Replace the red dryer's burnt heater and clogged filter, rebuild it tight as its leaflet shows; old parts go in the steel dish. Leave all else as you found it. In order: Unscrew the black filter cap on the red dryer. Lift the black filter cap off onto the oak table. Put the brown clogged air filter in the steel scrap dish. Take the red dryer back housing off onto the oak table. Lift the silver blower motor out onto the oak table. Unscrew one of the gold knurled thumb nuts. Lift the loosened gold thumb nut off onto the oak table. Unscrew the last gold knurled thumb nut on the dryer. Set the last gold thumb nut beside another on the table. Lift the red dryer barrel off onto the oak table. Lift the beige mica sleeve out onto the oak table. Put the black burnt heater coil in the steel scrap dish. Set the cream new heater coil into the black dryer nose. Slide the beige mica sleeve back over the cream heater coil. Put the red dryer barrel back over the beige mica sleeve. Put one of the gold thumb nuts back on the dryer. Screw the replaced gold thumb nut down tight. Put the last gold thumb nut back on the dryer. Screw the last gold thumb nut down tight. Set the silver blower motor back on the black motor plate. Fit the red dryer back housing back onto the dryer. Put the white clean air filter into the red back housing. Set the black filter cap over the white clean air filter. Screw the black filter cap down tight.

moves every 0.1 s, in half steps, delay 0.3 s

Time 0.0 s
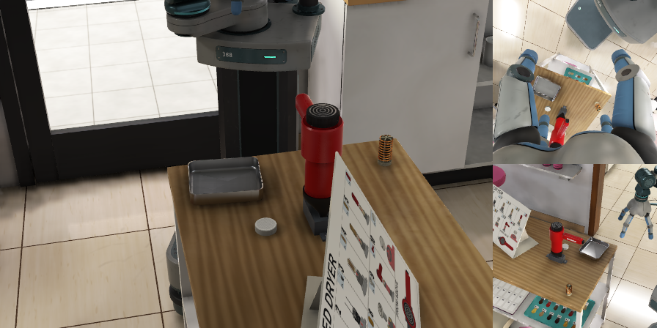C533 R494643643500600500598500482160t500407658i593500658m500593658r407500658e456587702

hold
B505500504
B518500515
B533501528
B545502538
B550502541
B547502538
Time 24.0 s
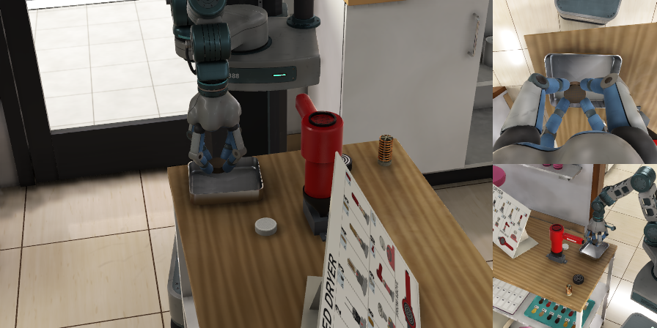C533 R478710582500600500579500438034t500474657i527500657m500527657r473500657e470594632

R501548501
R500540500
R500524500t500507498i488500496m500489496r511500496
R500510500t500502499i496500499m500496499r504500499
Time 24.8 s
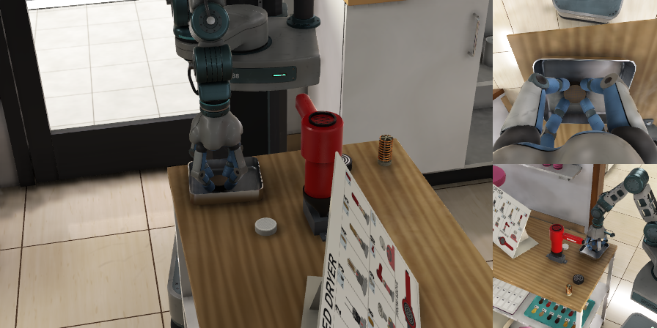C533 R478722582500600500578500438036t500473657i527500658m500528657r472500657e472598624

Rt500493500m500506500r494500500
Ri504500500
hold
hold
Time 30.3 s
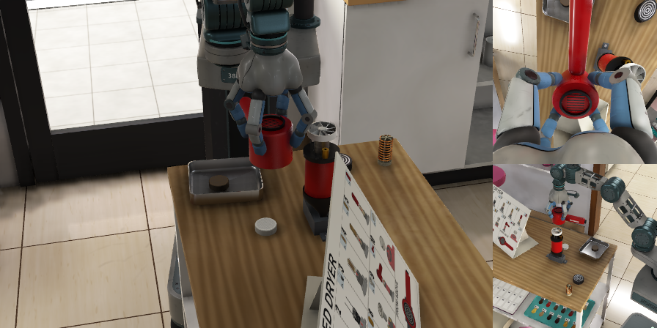C533 R503670534501600500593499463068t500457657i544500657m500545657r456500657e490609605

R480604475489472494500
R491604481489474494500
R498590486490478495500
R502576490492482497500
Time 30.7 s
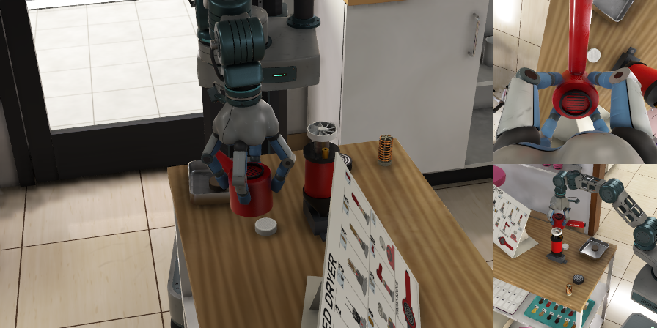C533 R494690527504600496598495483068t500457657i544500657m500545657r456500657e484616600

R504552496494490497500
R504530499t500521493i465501486m501466487r533501487
Rt500507498i488500497m500488497r512500497
Rt500499500i501500500m500501500r499500500
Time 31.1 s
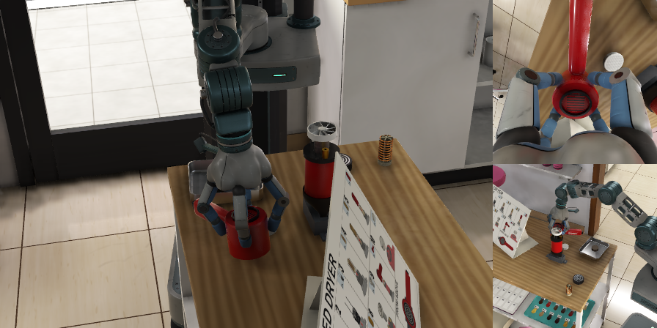C533 R493710523509599491600491500068t500457657i544500657m500545657r456500657e480622597

Rt500497500i503500500m500503500r497500500
Rt500496500i505500500m500505500r495500500
R500500500t500489500i511500500m500511500r489500500
Ri509500500m500508500
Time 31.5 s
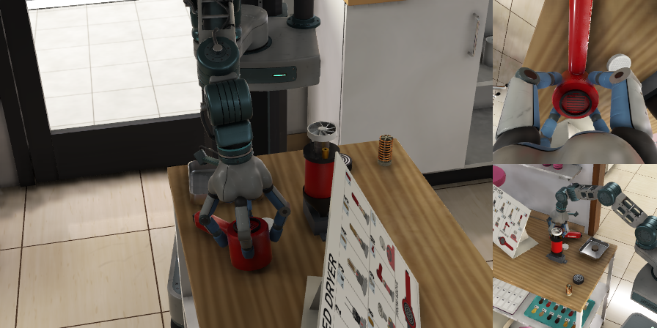C533 R494714523510599490599490502071t500456657i545500658m500546657r455500657e480624596

Ri505500500m500505500r494500500
Rt500498501m500501500
hold
hold
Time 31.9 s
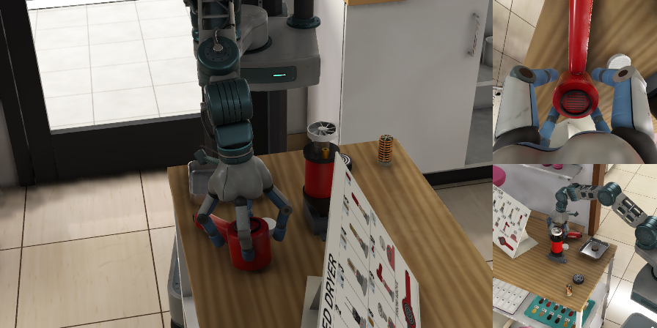C533 R494714523510599490599490501090t500446657i554500658m500555657r446500658e480624596

hold
R499486501
R497468503t500506500i494500500m500494500r506500500
R494442505501502501500t500512500i488500500m500488500r512500500
R494420511503504503500t500504500i497500500m500497500r503500500
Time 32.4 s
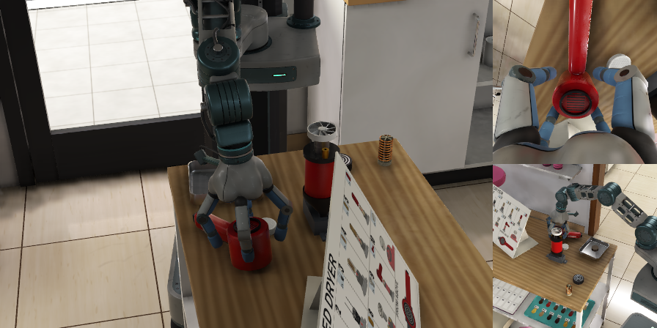C533 R494714523510599490600490501093t500444658i555500658m500556657r444500657e480624596

R502404514508514506500t500505499i492500499m500492499r508500499
R512400519515522510500t500504500i495500500m500495500r505500500
R527404527515526510500t500506499i492500499m500492499r508500499
R538410533511528509500t500503500i498500500m500498500r502500500
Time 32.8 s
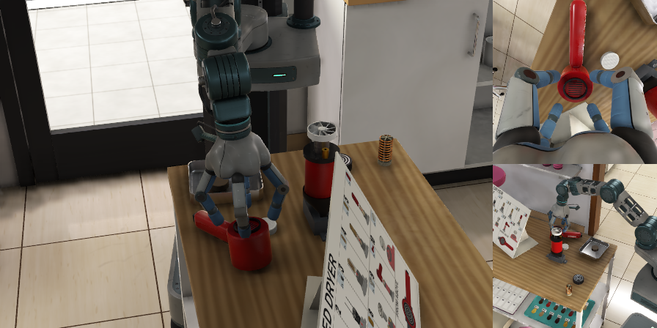C533 R493700524508599491600492499078t500452658i548500658m500549658r451500658e480618599

R548414540507528505500
R558422542504526502500
R565432546501526501500
R573440550501526501500
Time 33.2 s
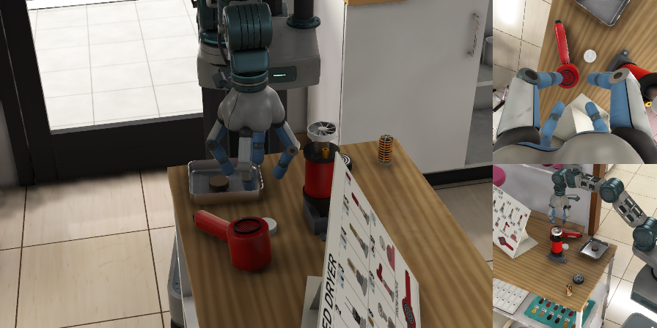C533 R498680531501600498598499479066t500457657i542500657m500543657r458500657e487613602

R579450553503522500500
R581464553503518500500
R572490548503514500500
R562516541501512501500
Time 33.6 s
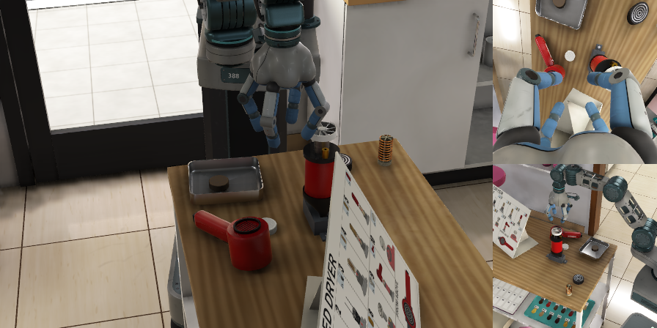C533 R512666541500600499592499461067t500457657i543500657m500543657r457500657e494604610

R540542526500510500500
R519558512500510500500t500505500i495500500m500496500r504500500
R504552504
R500534500t500505500i495500500m500496500r504500500
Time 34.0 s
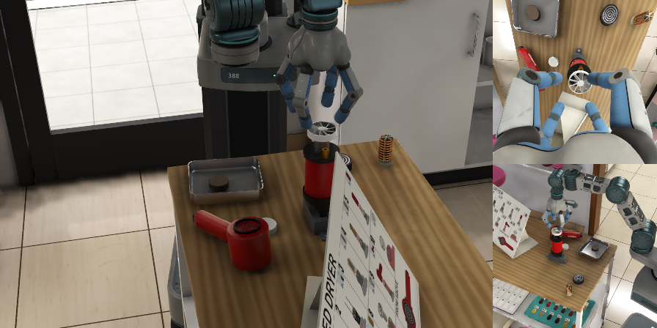C533 R527665550500600499587500451067t500457657i543500657m500543657r457500657e501599617

R500516500t500505500i495500500m500496500r504500500
Rt500505500i495500500m500496500r504500500
Rt500505500i495500500m500496500r504500500
Rt500505500i495500500m500496500r504500500
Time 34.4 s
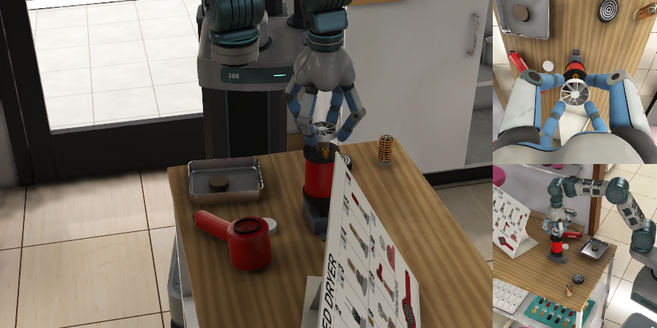C533 R528675551500600500585500448058t500463657i538500657m500539657r461500657e502600617

Rt500499500i501500500m500501500r504500500
Rt500505498i492500497m500493498r507500498
R500498500t500511496i484500494m500484495r514500495
R500490500t500515494i477500491m500478492r521500492
R500478500r520500492
R499460501
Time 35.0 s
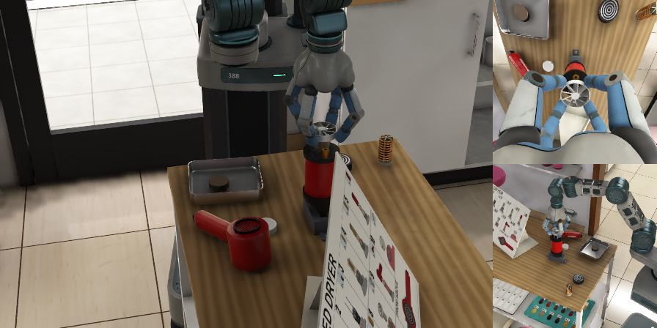C533 R528675551500600500585500448050t500467657i534500657m500536657r465500657e501600617

R498448507
R493452528
R487468553
R477494576
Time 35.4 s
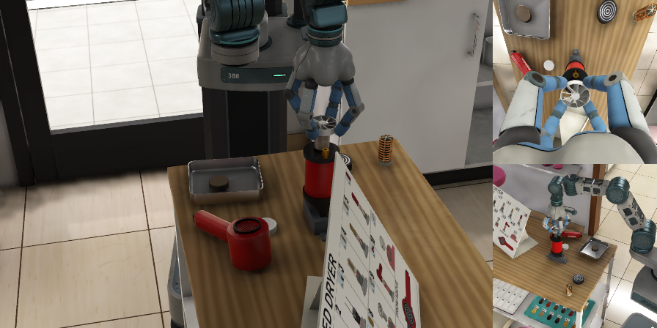C533 R528671551500600500585500448048t500468657i533500657m500535657r466500657e501599618

R473518588
R475542588
R479560580
R482576566
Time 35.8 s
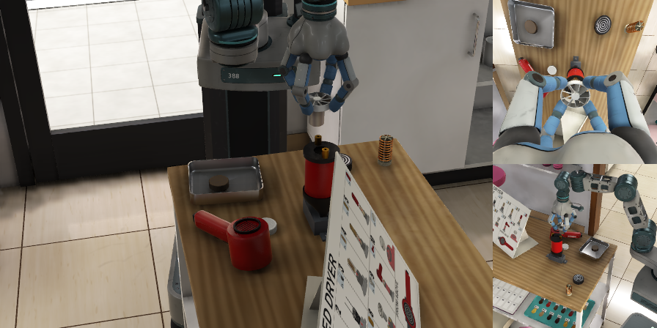C533 R525664561500600499586500448047t500469656i533500657m500535657r466500657e497593628

R485586552
R489592535
R493598522
R498602510
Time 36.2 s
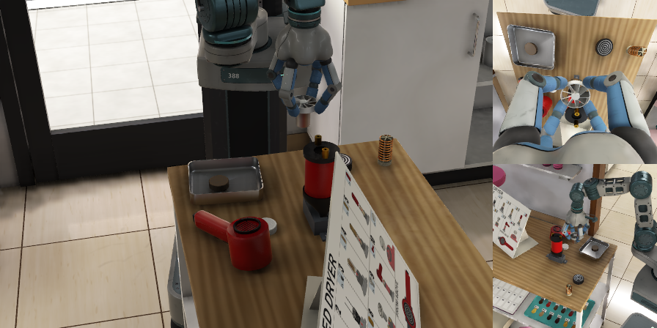C533 R521677578500600499586500448047t500469656i533500657m500535657r466500657e490589640

R500600503
R500588500
R499570501
R500546500
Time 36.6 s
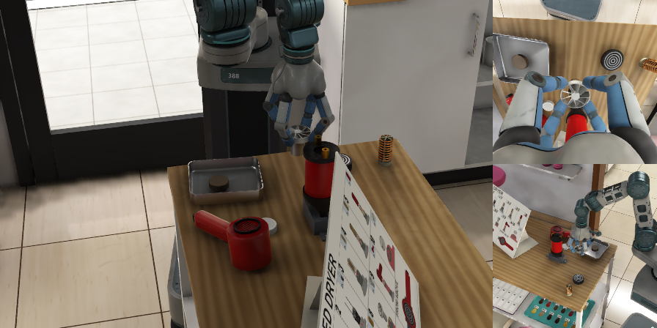C533 R519700583500600500586500448047t500469656i533500657m500535657r466500657e494592632

R500526500t500509497i484501494m500484494r515501494
R499510499t500503499i495500498m500494498r505500498
Rt500499500i501500500m500501500r499500500
Rt500497500i503500500m500503500r497500500
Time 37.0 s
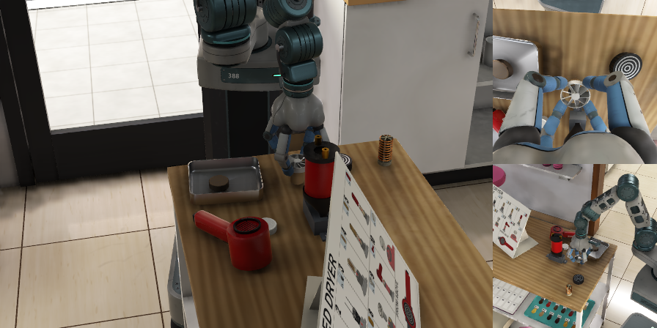C533 R519714583500600500586500448047t500469656i533500657m500535657r466500657e497595626

Rt500495500i505500500m500505500r495500500
Rt500490500i510500500m500509500r491500500
Ri508500500m500505500r494500500
Ri505500500
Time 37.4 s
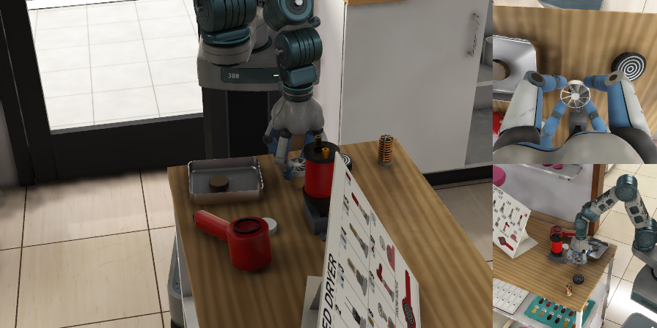C533 R519715583500600500586500448051t500466657i535500657m500537657r464500657e497595626

Ri501500500
hold
hold
R501486501
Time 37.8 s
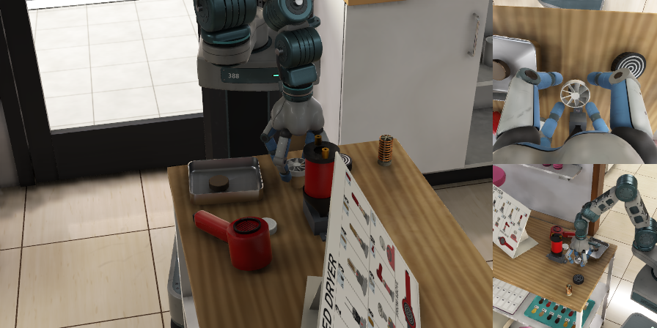C533 R519715583500600500586500448068t500457657i544500657m500543657r457500657e497595626

R500468500500506500500t500505500i494500500m500494500r505500500
R500450500500536500500t500511500i488500500m500488500r511500500
R501438499500570500500t500511500i488500500r511500500
R502434496500592500500t500511500i488500500m500488500r511500500
R500436494500604500500t500501500i497500499m500497499r502500499
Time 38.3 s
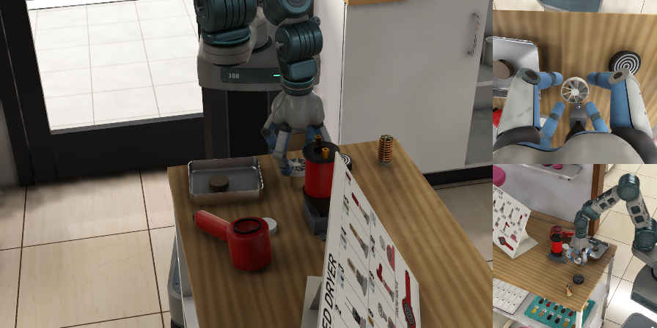C533 R519710583500600500583500444062t500459657i541500657m500541657r459500657e496594628

R500436492501610499500t500505498i491500497m500490497r509500497
R505436487501610499500t500504500i497500500m500497500r504500500
R505438485500610500500t500503501r502500501
R506440480500610500500t500501502r500500502
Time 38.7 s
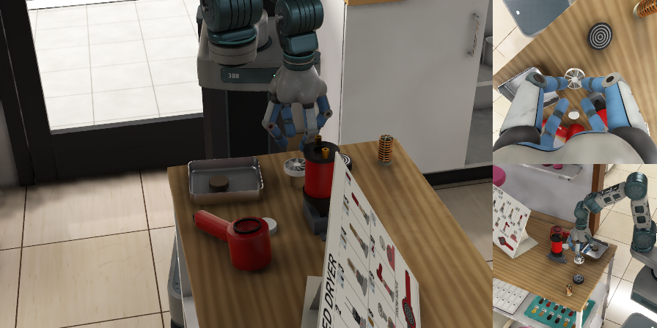C533 R519696582500600499528499404041t500469657i529500657m500529657r470500657e494590636

R508442473501610501500t500502499i495500499m500495499r504500499
R508446468501610501500t500508496i486500494m500486494r514500494
R511452462500610500500t500501500i501500500m500501500r500500501
R513456455500608500500t500498502i505500502m500505502r496500502
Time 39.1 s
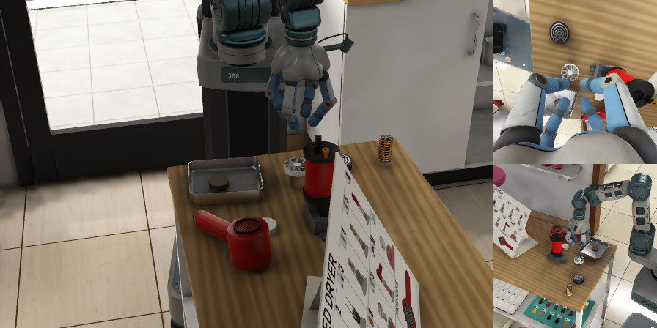C533 R520683579500600499449500414034t500473658i526500657m500526657r473500657e496588641

R515466448500608500500
R518478440500610500500
R518496437500610500500
R516512441499604501500
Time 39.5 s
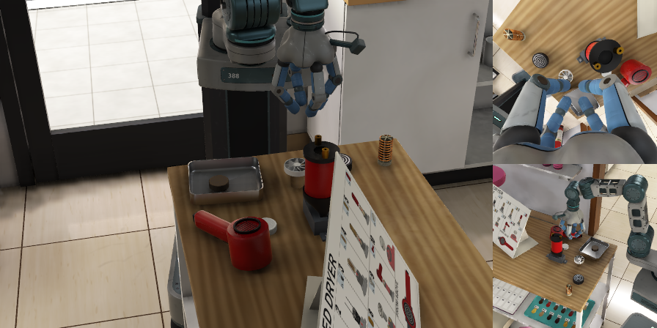C533 R523672569500600500401500487031t500475657i525500657m500525657r475500657e503590636

R513524461499576501500
R506526483497544500500
R502516496497518500500
hold
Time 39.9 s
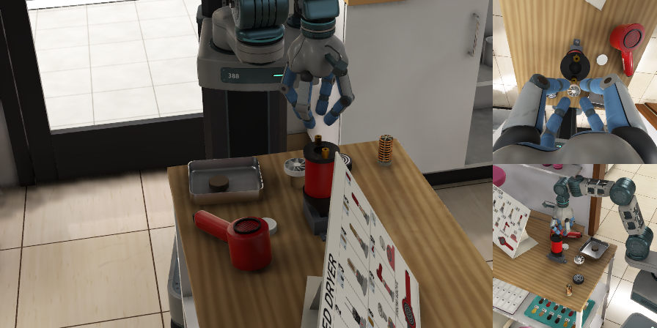C533 R527673557500600501417499555032t500474658i526500657m500526657r474500657e509594626

R500502500500500500500
hold
hold
hold
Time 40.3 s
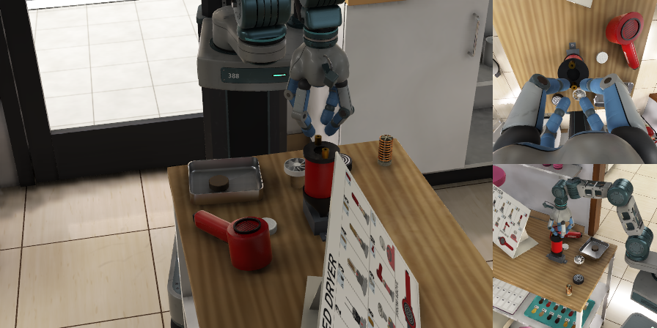C533 R527675557500600500422500562032t500474658i526500657m500526657r474500657e510595625

hold
R500514500t500502499i497500499m500497499r503500499
R500526500t500508497i489500496m500489496r510500496
R500530500t500505500i496500500m500496500r504500500
R500526500i498500501m500498501r502500501
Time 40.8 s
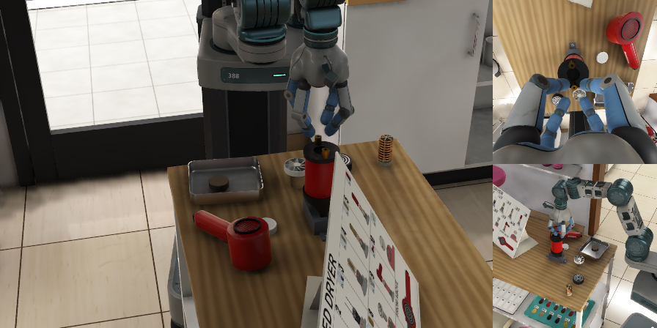C533 R527676557500600500422500562032t500474658i526500657m500526657r474500657e510595625

R500516500t500502501i500500502m500500502r500500502
Rt500504500i497500501m500497501r502500501
Rt500504500i496500500m500496500r504500500
Rt500504500i495500500m500496500r504500500
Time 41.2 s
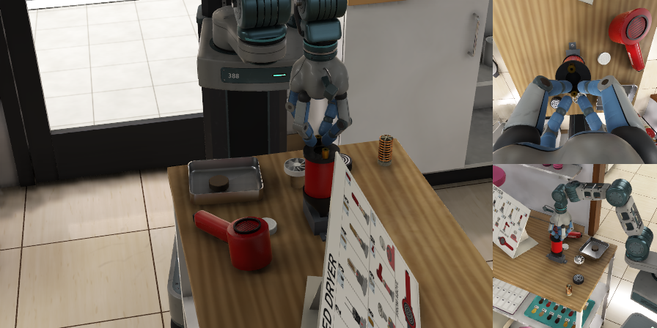C533 R527682557500600500422500562022t500480657i520500657m500520657r479500657e510596624

Rt500504500i495500500m500495500r504500500
Rt500504500i495500500r504500500
R500500500500492500500t500499500i495500500m500495500r505500500
R500500500500454500500t500502499i497500499m500497499r503500499
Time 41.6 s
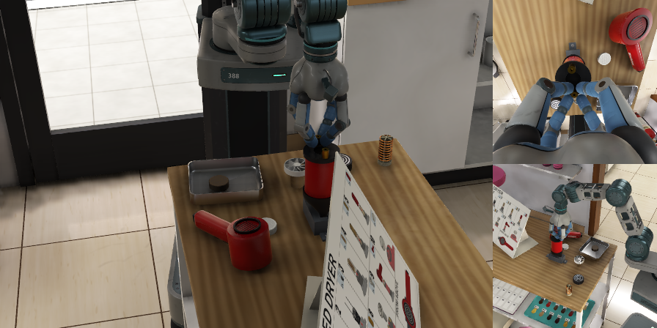C533 R527682557500600500421500562013t500485657i516500657m500516657r483500657e510596624

R500500500500412500500t500510494i487500492m500486492r513500492
R500500500500392500500t500517491i477500485m500477485r523500485
R500500500500388500500t500520489i472500481m500472481r528500481
R499498501500386500500t500519489m500474482
